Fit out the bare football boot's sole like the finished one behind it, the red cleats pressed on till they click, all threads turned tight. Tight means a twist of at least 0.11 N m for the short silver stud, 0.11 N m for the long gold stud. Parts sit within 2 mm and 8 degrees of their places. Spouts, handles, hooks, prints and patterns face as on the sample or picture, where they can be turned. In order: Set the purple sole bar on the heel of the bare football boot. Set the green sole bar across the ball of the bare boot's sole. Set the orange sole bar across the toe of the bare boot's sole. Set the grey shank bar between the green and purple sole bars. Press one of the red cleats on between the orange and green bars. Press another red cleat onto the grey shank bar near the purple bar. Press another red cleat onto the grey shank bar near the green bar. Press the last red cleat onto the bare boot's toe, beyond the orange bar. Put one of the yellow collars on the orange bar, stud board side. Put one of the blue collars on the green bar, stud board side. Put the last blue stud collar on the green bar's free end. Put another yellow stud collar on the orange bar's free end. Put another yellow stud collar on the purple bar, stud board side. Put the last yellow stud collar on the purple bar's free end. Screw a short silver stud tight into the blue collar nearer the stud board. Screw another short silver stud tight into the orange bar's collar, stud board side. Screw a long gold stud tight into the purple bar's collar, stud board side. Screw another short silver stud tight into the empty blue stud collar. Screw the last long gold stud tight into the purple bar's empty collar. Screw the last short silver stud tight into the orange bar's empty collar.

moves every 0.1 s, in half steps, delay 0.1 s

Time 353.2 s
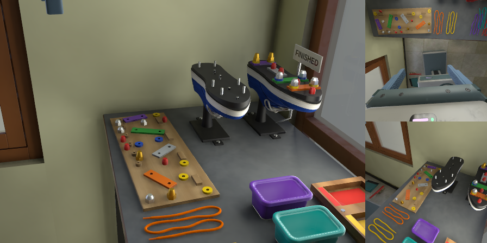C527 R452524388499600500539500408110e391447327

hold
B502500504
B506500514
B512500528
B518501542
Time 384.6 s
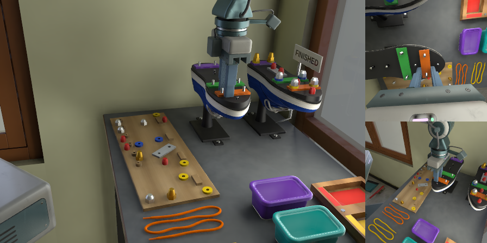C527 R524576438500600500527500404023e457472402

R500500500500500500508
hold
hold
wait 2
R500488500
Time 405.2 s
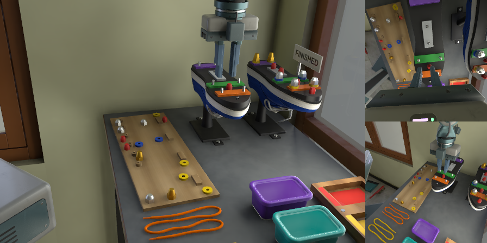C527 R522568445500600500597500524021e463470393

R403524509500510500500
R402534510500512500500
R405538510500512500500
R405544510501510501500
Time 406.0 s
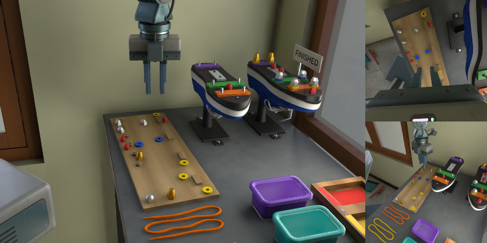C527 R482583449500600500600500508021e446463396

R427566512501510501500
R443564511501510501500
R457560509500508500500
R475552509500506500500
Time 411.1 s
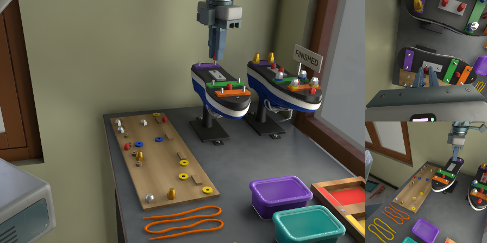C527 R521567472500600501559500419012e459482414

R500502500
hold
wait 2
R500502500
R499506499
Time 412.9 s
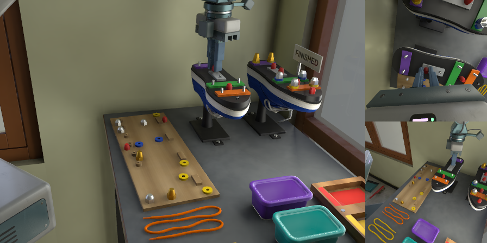C527 R520574472500600501559500419012e460484415

hold
R500508500
R500516500
R500522500
R500526500
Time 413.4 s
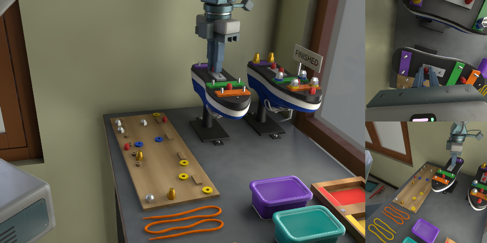C527 R520574472501600501559500419012e460484415

hold
hold
hold
R500518500
R500510500
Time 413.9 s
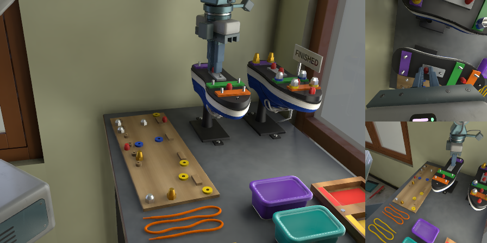C527 R520574472501600501559501419012e460484415

R500504500
R500498500
R500496500
hold
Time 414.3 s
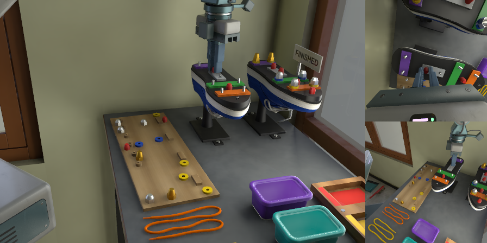C527 R520574472500600500559500419012e460485415

hold
R500498500500500500510
R500498500500500500508
hold
hold
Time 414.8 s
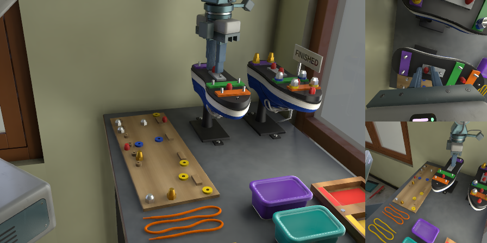C527 R520574472500600500559500419020e460484415

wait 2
R500492500
R497482500
R491472502500504500500
R481472506500510500500
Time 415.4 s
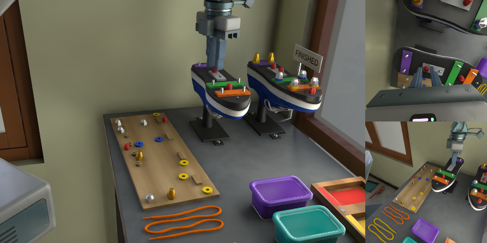C527 R520572472500600500559500419020e459484414

R458484516500518500500
R438500524500524500500
R422522530500530500500
R419544530500534503500
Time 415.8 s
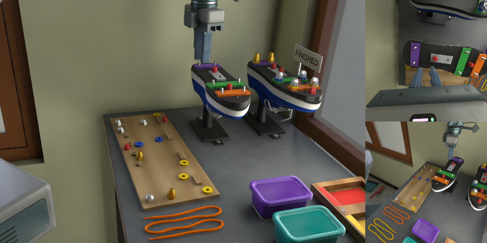C527 R510569475500600500546500411020e454480415

R426564529500526503500
R438576524500516500500
R449586518
R462588515
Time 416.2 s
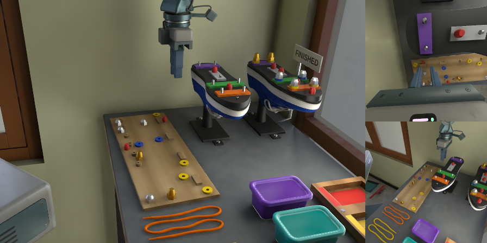C527 R495584481500600500530500405020e446481420

R477582510
R486572505
R493558501
R497546500
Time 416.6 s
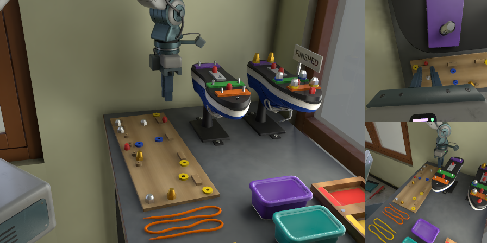C527 R490601482500600500531500405020e446488426

R500530500
R500520500
hold
R500502500
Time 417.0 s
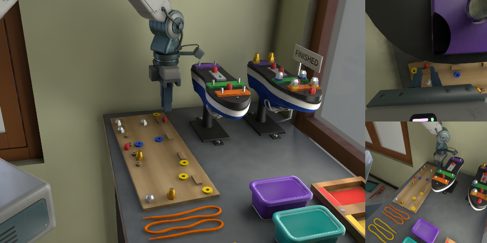C527 R490607482500600500531500405020e447492429

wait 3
R500508500
R500516500
R500522500
R500526500
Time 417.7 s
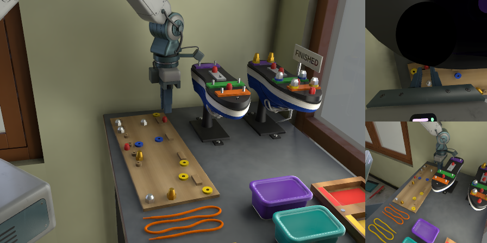C527 R490608483500600500531500405020e448493429

R500526500e498518513
R500524500
R499520499
R500512500
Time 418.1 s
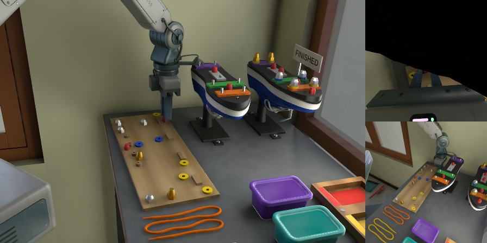C527 R490614482500600500531500405020e448496431

hold
hold
R500500500500500500479
hold
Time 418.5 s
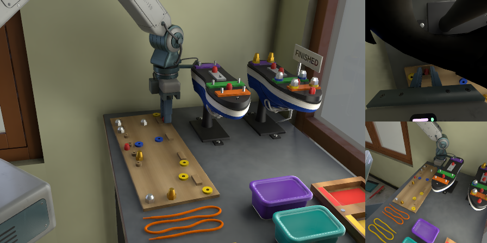C527 R490616483500600500531500405020e448497432

hold
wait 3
R500492500
R499480499
R497462497500498500500
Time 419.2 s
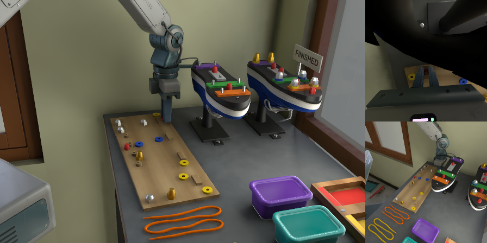C527 R490615483500600500530500405012e448497432

R496446496
R498428491500496500500
R504414486500496500500
R518408478499494501500
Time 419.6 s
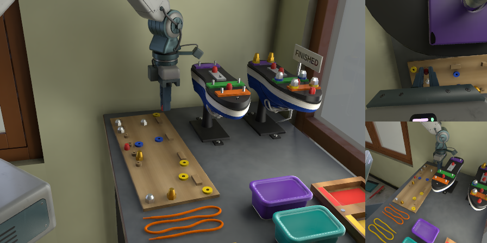C527 R489604482500600500532500405012e446490428

R531410475499494501500
R543414470500494500500
R551418467499494499500
R558426466499494499500
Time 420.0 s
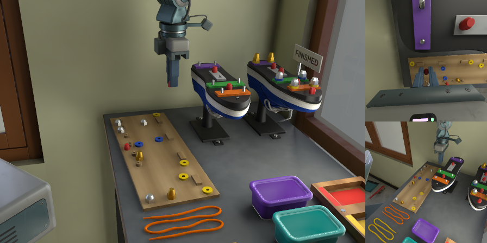C527 R495585477500600500536500407012e446480419

R566434465500494500500
R570442464500494500500
R573450464500496500500
R567464470499496501500
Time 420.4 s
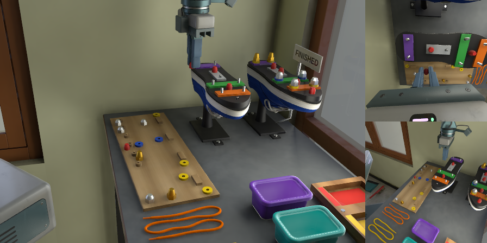C527 R509570469500600500541500409012e450476413

R558478472499496501500
R547496477500496500500
R535508485
R519514491
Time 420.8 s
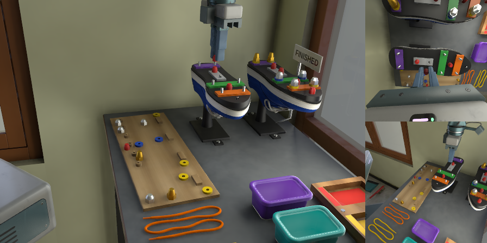C527 R522565464499600500543500410012e457478410

R506514497
R500508500
hold
hold
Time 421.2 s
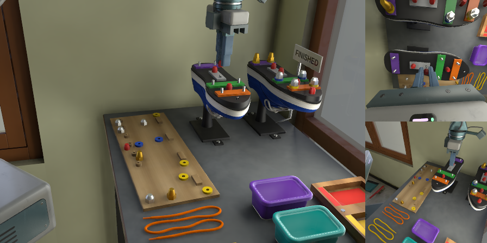C527 R524567463499600500543500410012e459480410

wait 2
R500502500
R500506500
R500512500
R500512500
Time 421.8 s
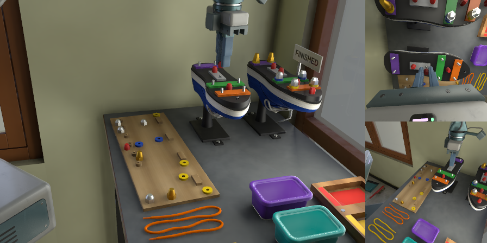C527 R524568463500600500543500410012e459480411

R500512500
R499512499
R500512500
R500510500
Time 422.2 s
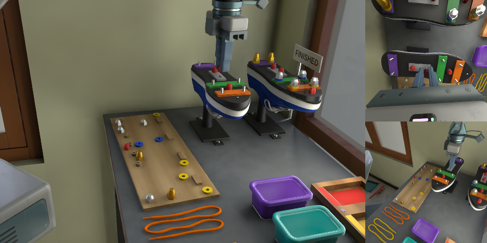C527 R524571463499600500543500410012e460481411

R500510500
R500512500
R500512500
R501510499
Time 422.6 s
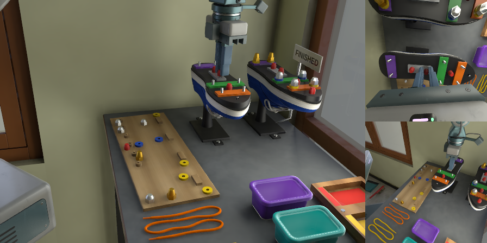C527 R524573463500600500543500410012e460482412

hold
hold
hold
R500508500
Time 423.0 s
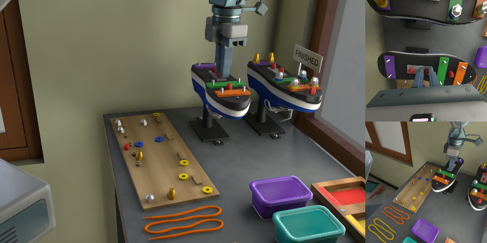C527 R524574463499600500544500410012e460482412

R501514501
R501520501
R501526501
hold
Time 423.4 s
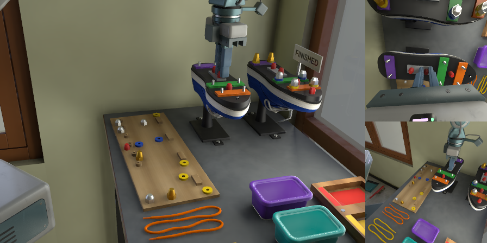C527 R524574463500600500544500410012e460482412

hold
hold
R501530501
R501534501
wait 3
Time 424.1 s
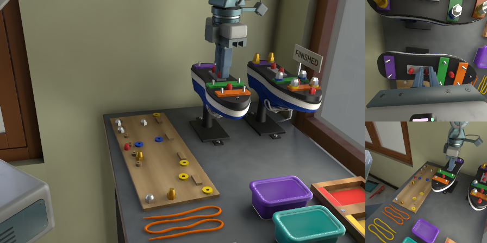C527 R524574463500600501544501410013e461482412

R500516500
R500504500
R500500500
R500500500499500499510
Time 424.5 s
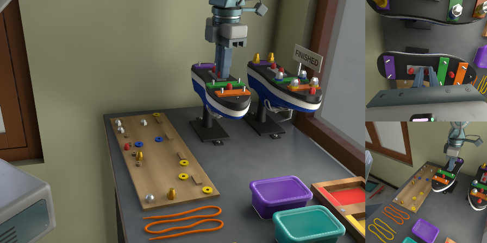C527 R524574463499600500544500410012e460482412

R500500500499500499508
hold
hold
R500498500
R500490500
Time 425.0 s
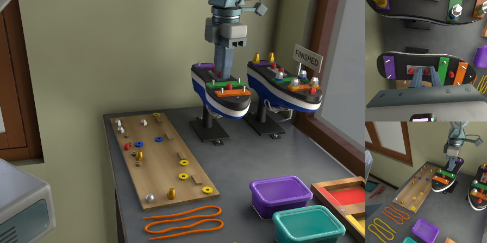C527 R524574463500600499543499410020e460482412

R499482499
R496480498
R492482497
R495490497
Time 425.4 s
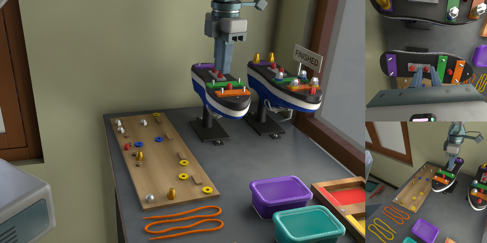C527 R524571462500600500543500410020e459481411

R499496499
R500500500
R500500500501500499480
hold
hold
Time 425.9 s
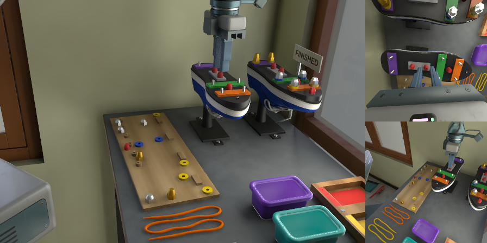C527 R523570462501600500543500410009e458479411

hold
R500504500
R500508500
R500512500
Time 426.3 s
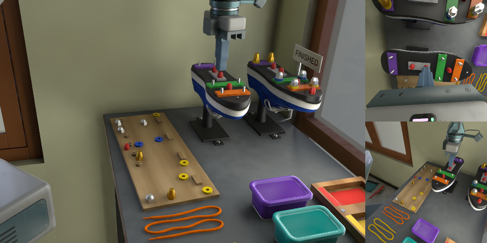C527 R523570462501600500544500410000e458479411

R500514500
R500516500
R500524500
R500530500
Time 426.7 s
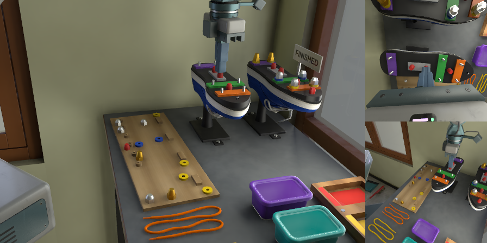C527 R523571462501600501544500410000e459480411

R500534500
R500536500
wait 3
R500542500
R500548500
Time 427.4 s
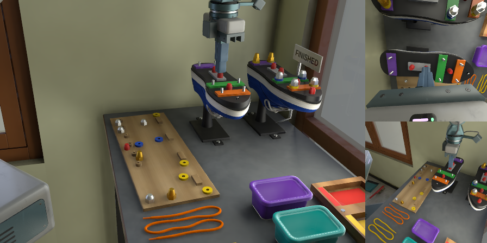C527 R523572462502600501544500410000e459480411

hold
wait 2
R500554500
R500558500
hold
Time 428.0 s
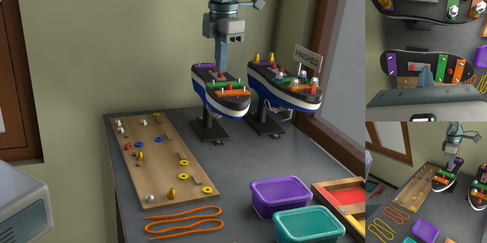C527 R523572462502600502544500410000e459480411

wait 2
R500550500
R500538500
R500524500
R500510500
R500498500
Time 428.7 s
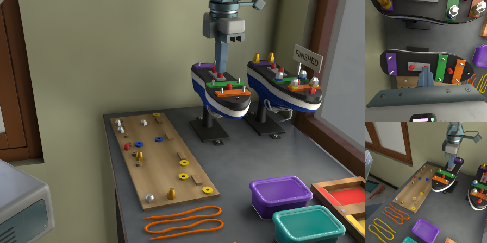C527 R523571462501600501544500410000e459480411

R500490500
R500488500
hold
hold
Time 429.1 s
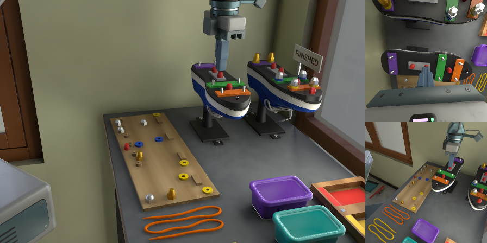C527 R523570462501600500544500410000e458479410

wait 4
R500502500
hold
hold
hold
R500500500500500500521
hold
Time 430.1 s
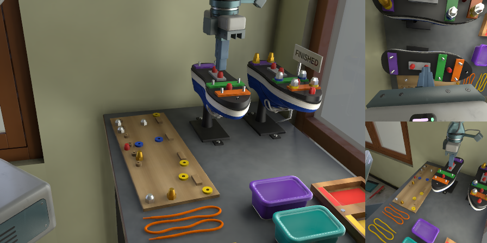C527 R523570462501600500544500410000e458479410

hold
hold
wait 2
R500506500
R500512500
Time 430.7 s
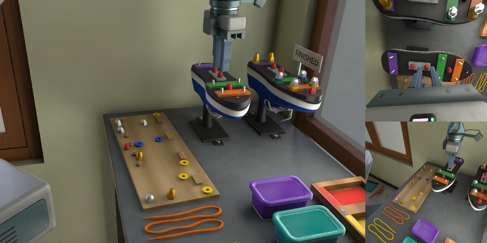C527 R523570462501600500544500410021e458479411

R500518500
R500520500
R500516500
hold
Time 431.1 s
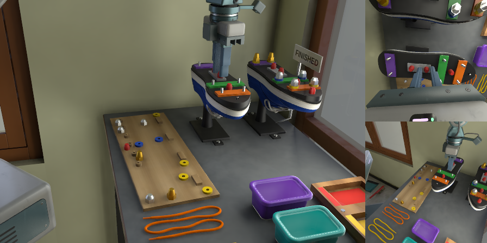C527 R523574462501600500544500410021e459480411

hold
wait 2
R500500500500500500479
hold
hold
